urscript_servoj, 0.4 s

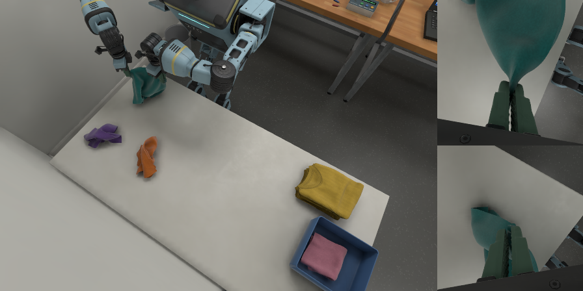R joints 143 38 -112 107 -74 79 -67, 490 -176 953, 0 0 -100, -76 -64 0, 6. L joints 123 12 -86 102 95 -94 2, 430 -11 954, 0 1 -100, -100 -3 0, 5. Torso joints 380. Base. Camera 943 617 1898, -35 -22 -91, -54 84 1
servoj([2.4902, 0.6621, -1.9469, 1.8597, -1.2851, 1.3782, -1.1626]) # right
rq_move(241) # right
servoj([2.1532, 0.2148, -1.5004, 1.7753, 1.6652, -1.6467, 0.0298]) # left
rq_move(244) # left
set_torso([0.380])
set_base([0.000, 0.000, 0.0000])

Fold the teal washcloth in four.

servoj([2.5646, 0.6309, -1.9207, 1.8642, -1.2178, 1.4141, -0.8742]) # right
rq_move(255) # right
servoj([2.2065, 0.3193, -1.4474, 1.8173, 1.7232, -1.7047, -0.0374]) # left
rq_move(255) # left
set_torso([0.381])
